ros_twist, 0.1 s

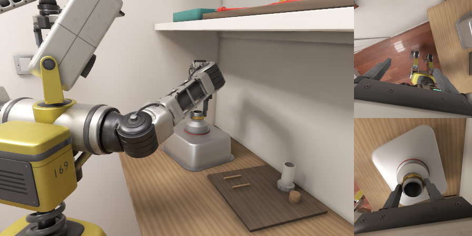R 579 -271 1037, 0 0 -100, 58 -81 0, 59. L 333 229 1318, 0 0 -100, 0 -100 0, 110. Base. Camera -468 -459 1388, 91 25 -33, 26 -96 1

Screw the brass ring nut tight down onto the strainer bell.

right_twist: {linear: {x: 0.000, y: 0.000, z: 0.000}, angular: {x: -0.03, y: -0.02, z: -0.04}}
right_gripper: {position: 0.052}
left_twist: {linear: {x: 0.000, y: 0.000, z: 0.000}, angular: {x: 0.00, y: 0.00, z: 0.00}}
left_gripper: {position: 0.110}
cmd_vel: {linear: {x: 0.000, y: 0.000}, angular: {z: 0.00}}
